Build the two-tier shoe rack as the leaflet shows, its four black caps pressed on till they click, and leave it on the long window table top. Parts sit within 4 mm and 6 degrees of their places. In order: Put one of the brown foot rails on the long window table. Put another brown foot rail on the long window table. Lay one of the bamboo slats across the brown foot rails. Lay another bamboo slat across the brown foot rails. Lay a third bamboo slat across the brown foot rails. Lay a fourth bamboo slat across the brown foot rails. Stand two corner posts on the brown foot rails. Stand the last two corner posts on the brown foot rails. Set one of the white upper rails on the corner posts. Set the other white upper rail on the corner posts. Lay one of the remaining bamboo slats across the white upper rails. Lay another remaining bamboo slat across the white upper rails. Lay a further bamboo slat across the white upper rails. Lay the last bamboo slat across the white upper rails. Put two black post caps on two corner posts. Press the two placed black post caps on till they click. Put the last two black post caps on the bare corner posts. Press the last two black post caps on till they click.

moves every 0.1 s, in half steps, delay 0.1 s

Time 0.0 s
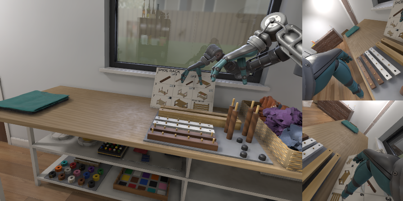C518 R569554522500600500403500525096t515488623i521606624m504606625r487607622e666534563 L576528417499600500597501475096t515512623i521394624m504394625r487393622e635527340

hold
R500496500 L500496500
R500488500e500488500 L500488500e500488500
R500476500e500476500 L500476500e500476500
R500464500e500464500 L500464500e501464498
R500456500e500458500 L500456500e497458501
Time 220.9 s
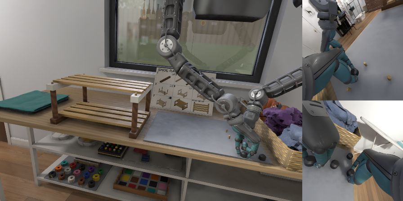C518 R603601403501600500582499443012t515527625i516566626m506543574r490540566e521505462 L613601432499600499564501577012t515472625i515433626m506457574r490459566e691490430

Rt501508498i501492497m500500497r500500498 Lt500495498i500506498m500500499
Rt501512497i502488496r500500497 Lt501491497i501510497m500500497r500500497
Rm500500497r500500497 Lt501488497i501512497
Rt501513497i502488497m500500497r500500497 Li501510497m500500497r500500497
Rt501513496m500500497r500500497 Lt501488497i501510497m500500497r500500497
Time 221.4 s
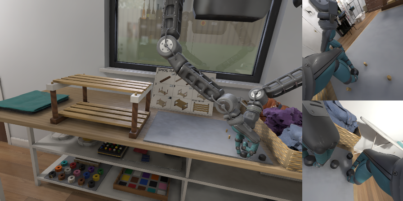C518 R603601403501600500582499443011t515528625i516564626m506544571r490540563e521505462 L613601432499600499564501577010t515471624i515436625m506457572r490459564e691490430

Rm500500497r500500497 Lm500500497
Lm500500497r500500497
Rt501512497i501487496m500500497r500501497
Lm500500497r500499497
R499496502m500500497r500501498 L500498500
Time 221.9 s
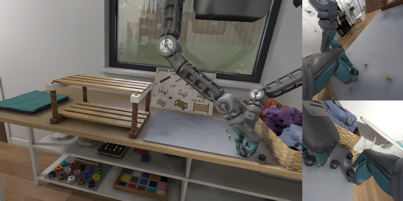C518 R603601403501600500582499443010t515529624i516564626m506544567r490541559e521505462 L613601432499600499564501577009t515471624i515435625m506457567r490459559e691490430

R489478503500502500500 L500486500i502511497m500500497r500499498
R473458508500504500500t502510498i501489497m500501498r500501499 L499472497500502500500
R443444517500506500500t501507499i500493498 L500456491500504500500m500499498r500499499e520476481
R416442524500510500500i500494498m500501500r500501500 L501446482500506500500
R400442527500512500500t501509498i501493498m500500501r500500501 L502438471500510500500
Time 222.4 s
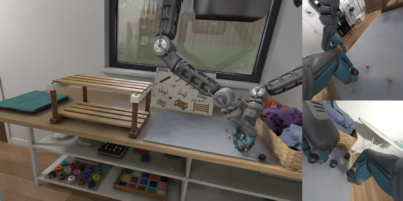C518 R597594405501600500581499441012t515528625i515564626m506545564r490542556e512505467 L613596432499600499565501576010t515471624i515435625m506456564r490458557e693487428

R399442529500512500500t501510498i501491498 L503436465500514500500
R399442529500510500500t501511497i501490497 L505436462500516500500
R399442529500510500500t501512497i502488497m500500499r500500499 L503436461500516500500e530448471
R399444529500512500500i502487496r500501499 L503436461500514500500e527448472
R400442527500512500500t501512497 L502436460500514500500e527446476
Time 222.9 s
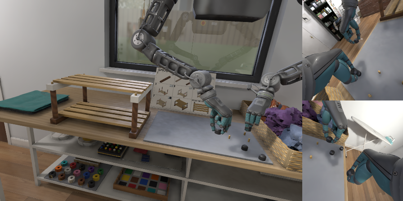C518 R572579412501600499574499433011t515528625i515564626m506545564r490542557e488499482 L614580423499600499573501568010t515471624i516435625m506456563r490457556e702475421

R400442527500512500500 L505436462500514500500e528446483
R400442527500512500500 L503436461502516501500e527444485
R399444529500512500500 L503436461502516501500e526444487
R399442529500510500500 L503434461500516500500e522444489
R399442526502510501500 L503436461500514500500e521446491
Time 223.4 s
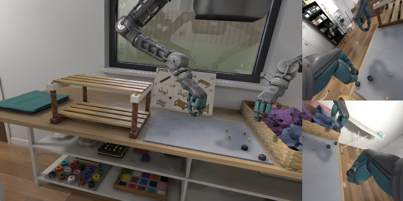C518 R546564419501600498567498425011t515528625i515564625m506545563r490543556e467483495 L615563413499600500582501558010t515471624i516435625m506456563r490457556e708461417

R401442526502512501500 L502438462500514500500e518448492
R405446528500512500500 L502446467500512500500
R410450526500510500500 L501456473500510500500
R430460519500508500500 L502468480500508500500
R452472512500506500500t500509498i501491498r500500499 L501478485
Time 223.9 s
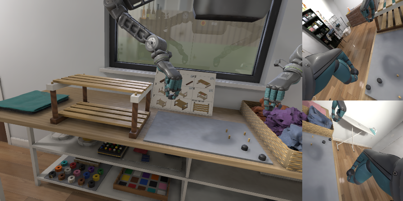C518 R521549426501600499559499419011t515528625i515564625m506545563r490543556e451456501 L616548405499600499588501548010t515471624i516435625m506456563r490457556e713449415

R477486508t500506499i501494499r500499500 L504488493502502501500
R492496502m500500502r500499502 L501496498
hold
Rm500500503r500499502
hold
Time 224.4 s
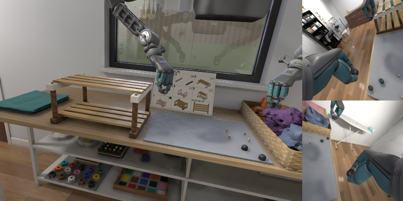C518 R515545427501600499557498418012t515528625i515565626m506544565r490542558e448447501 L616545403499600500589501546010t515471624i516435625m506456563r490457556e714446415

hold
B500498500
B500492500
Lt503488497i501510497 B500484500
B500475500
B500467500
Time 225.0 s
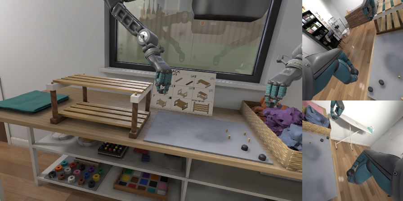C518 R512546428501600499557498418012t515528625i515565626m506544566r490542558e445447502 L613545403499600500589501546010t515471624i515435625m506456563r490457556e711446416

B499460500
B499453500
B500446500
B500440499
Lt500489497 B499435499
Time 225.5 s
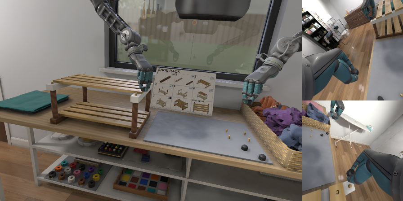C518 R491546433501600499557498418012t515528625i515565626m506544566r490542558e424447507 L593545408499600500589501546010t516471624i515435625m506456563r490457556e690446421

B499432500
B500428500
B500426500
B499425499
B499425500
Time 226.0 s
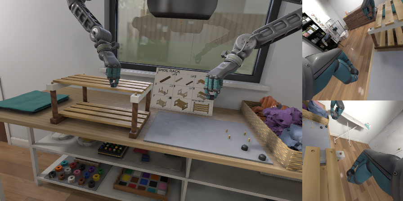C518 R457546441501600499557498418012t515528625i515565626m506544566r490542558e390447515 L558545416499600500589501546010t515470624i515435625m506456563r490457556e655446429

B500425500
B500427500
B499429499
B499433499
Rt502507498r500500501 B500438500
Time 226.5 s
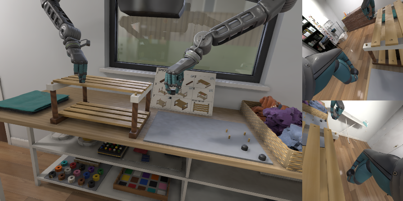C518 R420546451501600499557499418012t515528625i515565626m506544566r490542558e353447525 L521545426499600500589501546010t515470624i515435625m506456563r490457556e619446438

L501500498 B500444500
B499450500
B499456500
B500463500
B500471500
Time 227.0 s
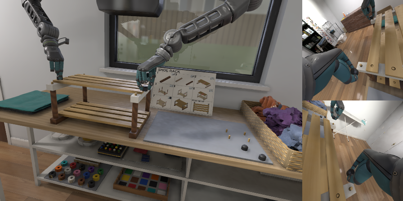C518 R392546457501600499557499418011t516528624i515565626m506544566r490542559e326447531 L493545432499600500589501546010t515470624i515435625m506456563r490457556e591446445

B500480500
B500488500
hold
Rt500506498
hold
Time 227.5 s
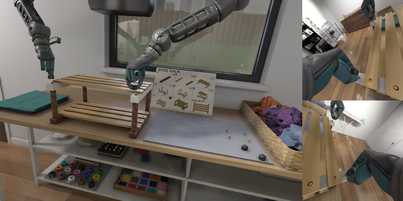C518 R383545459501600499557499418011t516528624i515565626m506544566r490542559e316447534 L484545434499600500589501546010t515470624i515435625m506456563r490457556e582446447

hold
hold
hold
R500504500 L503504499
R502506501 L504506500
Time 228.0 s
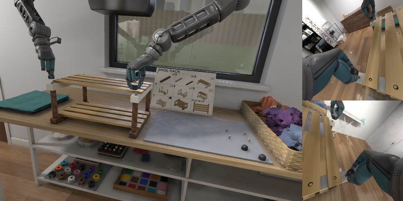C518 R383546459501600499557499418011t515528624i515565626m506544566r490542559e317447534 L484545434499600500589501546010t515470624i515435625m506456563r490457556e582447447

R502508501 L506508501
R502506501 L506508501
R502506501 L506508501
R503506499 L504508502
R501510498 L502508501
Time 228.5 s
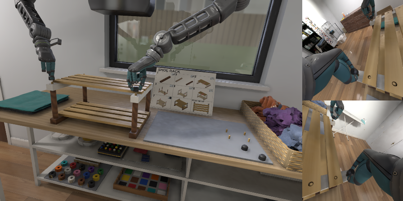C518 R383547460501600499557499418011t515528624i515565626m506544566r490542559e317448534 L486547434499600500589501546010t515470624i515435625m506456563r490457556e582447447

R500510500 L500508500
R500510500 L500510500
R500510500 L500510500
R500510500 L500510500
R500510500 L500510500
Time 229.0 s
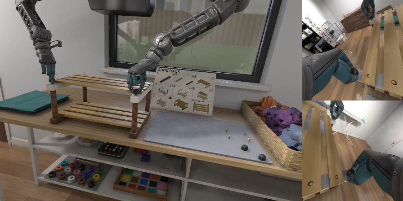C518 R384550459501600499557498418011t515528624i515565626m506544566r490542559e318451534 L486550434499600500589501546010t515470624i515435625m506456563r490457556e582448447

R499510502t500506499 L499510502
R500508500 L500508500
hold
hold
hold
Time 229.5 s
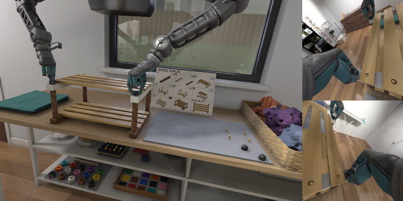C518 R384552459501600499557498418011t515528624i515565626m506544566r490542559e318452534 L486552435499600500589501546010t515470624i515435625m506456563r490457556e581449447

Rt500503500i500496499 Lt500493498i501507498
Rt500501500i500499500 Lt500499500i500501500
Rt500498500i500502500 Lt500502500i500498500
Rt500496500i500504500 Lt500504500i500496500
Rt500494500i500507500m500500501r500500501 Lt500504500i500496500
Rt500497500i500505500m500499503r500499504 Lt500504500m500500501r500500501
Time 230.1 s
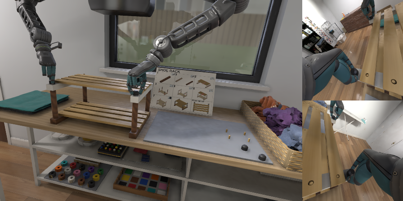C518 R384552459501600499557499418015t515526624i515567626m506545567r490542559e318452534 L486552435499600500589501546014t514473624i515433625m506456563r490457556e581449447

Ri500502500m500499505r500499505 Lm500501505r500502505
Ri500499499m500500505r500499504 Lt501502500i500499500m500500506r500501505
R500496500m500499503r500500503 L500496500m500500506r500501506
R500486500m500500502 L500486500m500500502r500501505
R500478500m500500502r500500501 L497476501498500499500m500500502
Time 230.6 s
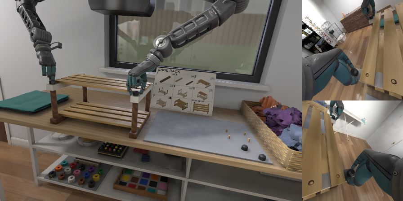C518 R384551459501600499557499418019t515523624i515571625m506543572r490540565e318452534 L486551435499600500589501546019t515477624i515429625m506456569r490459562e581449447

R500476500 L497474501m500500502
R500482500501500498500 L497480501r500500501
R500490500 L500490500m500500502
Lm500500502
Lm500500502
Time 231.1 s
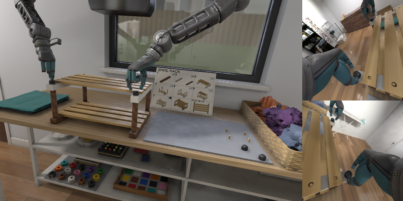C518 R384547459501600499557498418019t515523624i515571625m506543574r490540566e317448534 L485546435499600499589501546019t515477624i515429625m506457572r490460566e582447448

Lm500500502
hold
hold
R501500498
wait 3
Rt501505500i500496500 Lt500495500i500505500
hold
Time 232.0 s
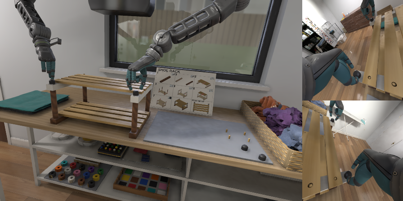C518 R384547459501600499557498418019t515523624i515571625m506543574r490540566e317448534 L485546435499600499589501546019t515477624i515429625m506457574r490460566e582447448

Rt500505500i500496500 Lt500495500i500505500
Rt500504500i500496500 Lt500496500i500505500
Rt500504500i500496500 Lt499496500i500505500
Rt500504500i500496500 Lt500496500i501505500
Rt500504500i500496500 Lt500496500i501505500
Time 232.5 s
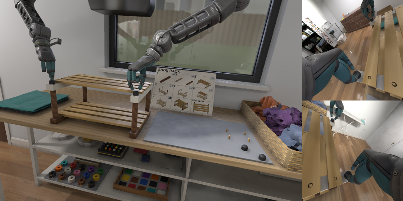C518 R384547459501600499557498418009t515530624i515565625m506543574r490540566e317448534 L485546435499600499589501546008t515470624i515437626m506457574r490460566e582447448

Rt500504500i500496500 Lt500496500i500505500
Rt499504500i500495500 Lt500496500i500505500
Rt499504500i500495500 Lt500496500i501506500
Rt500504500i501495500 Lt500495500i501506500
Rt500505500i500495500 Lt500495500i501505500
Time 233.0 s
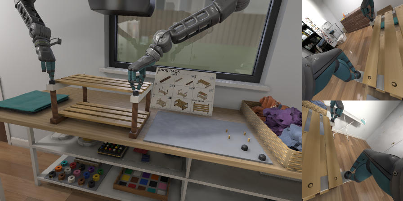C518 R384547459501600499557498418000t515536624i516558626m506543574r490540566e317448534 L485546435499600499589501546000t515464624i516444626m506457574r490460566e582447448

Rt500505500i500495500 Lt500495500
Rt500505500i501495500 Lt500498499i500503499
Rt500506498i501493498 Lt501490496i502512496m500500499r500500499
R500502500t502516494i503483493m500500497r500500497 L500502500t500494498i501508498m500500497r500500497
R500506500t501513495i502487495 L500504500t500496499i500505498
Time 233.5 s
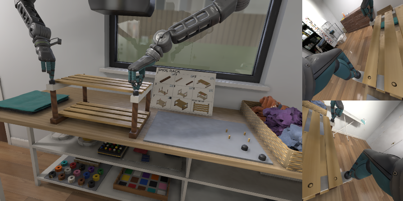C518 R384547459501600499557498418000t515541625i516553626m506543574r490540566e317448534 L485546435499600499589501546000t515460624i517449626m506457574r490460566e582447448

R503510499t501505499i501495499m500500497r500500497 L500510500m500500497r500500497
R500514500t501504499i501496499m500500497r500500497 L500512500t500496499i500499500m500500498r500499498
R499518502t501506498i501494498m500500497r500500497 L500514500i501500500m500500499r500499500
R498520504t501507497i501493497r500501499 L503516499t501491498i501504499m500500501r500500502
R498520504 L504518500t502481493i503517492m500500499r499500500
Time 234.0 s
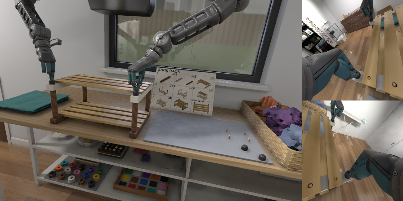C518 R384548459502600498557498418000t514540625i517553626m506544569r490540561e318450534 L485548434499600499589502545000t515462625i517451625m506457570r490459562e582448447

R498522504i502492497m500500501r500500501 L506520501t501486496i501511496r500500498
Rr500500501 Lt501489497i501509497r500500498
R498516508 L507514504
R498502508 L507500504
R499492506 L505490503
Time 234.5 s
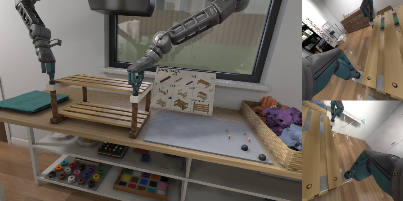C518 R384548458501600498557498418000t515539625i517553626m506544569r490541562e318450534 L485548434499600499589502545000t514461625i517450625m506457569r490459561e582448447

R499490502 L503490499t501497499i500498500m500500501r500500502
Rt501508498i500492497m500500501 Lm500500503r500500503
Rt501510498i500491497 L500498500m500500504r500501503
Rt501511497i501489497m500500499 Lt501496499i500499500r500501503
Rt502512496i502488496r500500499 Lt501495499i500501500m500500502
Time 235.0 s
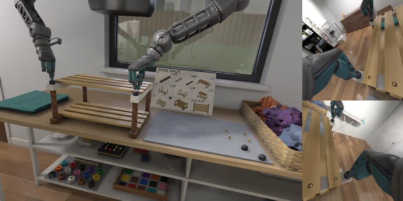C518 R384546459501600499557498418000t514542624i517552625m506544570r490541562e317448534 L485546435499600499589501546000t515462625i517450625m506457572r490459564e583447448

Lr500500501
Rt502507498i501494498 Lt501493498i500502499
Rt501502499i500501500m500500502r500500502 Lt501490497i501507498m500500497r500500497
Rt501502499m500500504r500499503 Lt501493498i501505498
Rt501502499m500500504r500499504 Lm500500497r500500497
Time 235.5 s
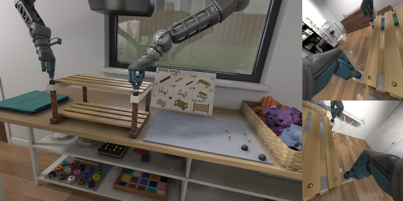C518 R384546459501600499557498418000t514540625i517550625m506543569r490541561e317448534 L485546435499600499589501546000t514460625i517449626m506457573r490460565e583447448

Rt501503499m500500503 Lm500500497r500499498
Lr500499498
Rr500500501 Lt501495498i501505498
Li501505499
Li501504499
hold
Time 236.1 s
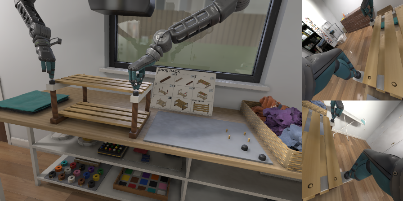C518 R384546459501600499557498418000t514539625i517550625m506543574r490540566e317448534 L485546435499600499589501546000t515459624i517448626m506457568r490459561e583447448

hold
hold
hold
Lt500496498
hold
Rt501503499
Ri500502500 Lt501496499
hold
Rt501504499i500501500
Li500503499
Ri500501500
hold
Rt501503499
Ri500502500
hold
Rt501504499i500501500
hold
hold
Rr500500499
Ri500502500
Li501503499
hold
hold
Rt500503499
Lt500497498
hold
hold
hold
hold
Rm500500499
hold
hold
hold
hold
hold
hold
Lt501496499
hold
hold
hold
hold
Lt500496499
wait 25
R515484497500502500500i500503501 L500492500t500497499i500502499
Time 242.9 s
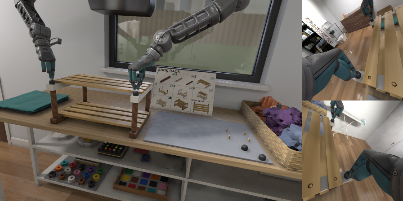C518 R384546459501600499557498418000t514539625i518550625m506543573r490540565e317448534 L485546435499600499589501546000t514460624i518448626m506457568r490459561e583447448

R534472492500504500500t500496500i499509502m500500501 L504484500500498500500t500504500i499495501m500500501r500500501
R565478481500508500500t500485500i498519502r500500501 L513482501500496500500t500515501i498483502m500500504r500501504
R590492474500510500500t501480500i498523500m500500501 L521486503500492500500t500521500i498477500m500500506r500501505
R607500472500512500500m500500501 L529496505500488500500t500517500
R609500471499512502500i499509497 L535502508500486500500i499491499
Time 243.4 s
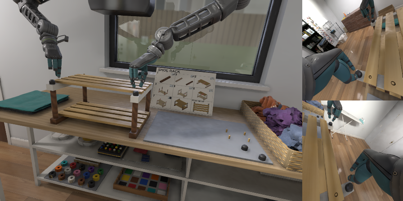C518 R396543456501600499553499415013t514527625i516565628m506543574r490540566e321459534 L488543435499600499588501548012t514472624i516434627m506457572r490460564e585444451

R608502470499514502500 L539508508500486500500
R608502470500514500500 L542508507500484500500i499500500
R608502470500512500500t500501500 L544512508500484500500t501500501
R609500471500512500500t500501500e604588468 L543516510500484500500i500501500
R609502471500512500500 L542518507498484499500t500499500
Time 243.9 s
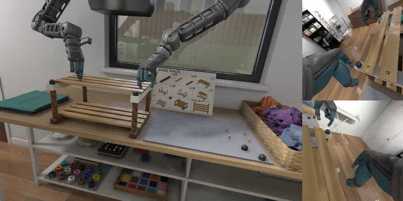C518 R423543449501600499543499410025t515519624i515574625m506543574r490540566e344490531 L497545437499600499580501559026t514482624i515425626m506457574r490460566e589441459

R608502470500514500500i500499500 L542518507498482499500t500499500
R607502472500514500500t500501500 L542518507500484500500t500499500i500501500
R609500471500512500500 L539520508500484500500t500499500i500501499
R608500470498512499500 L534518505500486500500
R607502472498512499500 L531514506500488500500
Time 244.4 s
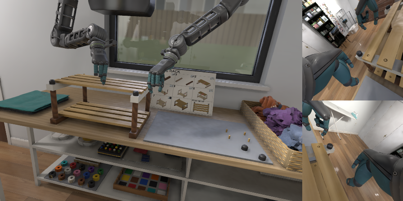C518 R451543441501600500532499405023t515520624i515574625m506543574r490540566e373506523 L508549439500600499571501570024t515480624i515426626m506457574r490460566e591439463

R601502474500512500500e601512462 L527510506500490500500
R594500474499512502500e592504462 L520510504500492500500
R572500478 L514508503500494500500
R550500489500506500500 L510506503500496500500
R523500495 L504502500
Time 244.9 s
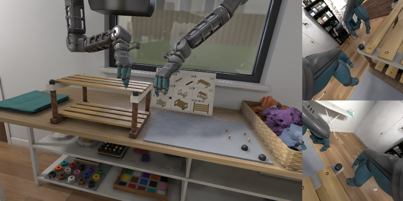C518 R476544435500600499522499402023t515520624i515574625m506543574r490540566e398508514 L514552440500600498565501576023t515480624i515426625m506457575r490460566e592438465

R508500498
L500500500
hold
B500501500
B500504500
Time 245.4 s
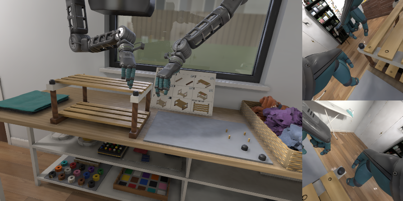C518 R479544434500600499521499402023t515520624i515574625m506543574r490540566e401508514 L515553440500600498564502577023t515480624i515426625m506457575r490460566e592438465

B500511500
B500519500
B500527500
B501534500
B501542499
